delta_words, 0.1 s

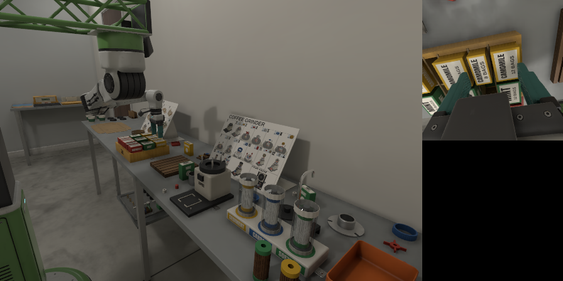R -318 366 1289, 0 100 0, 61 0 -79, 80. Base. Camera 483, 0 30 95, 100 -1 0

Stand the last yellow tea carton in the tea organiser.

R right 67 near 9 tipaway 0 B500500500
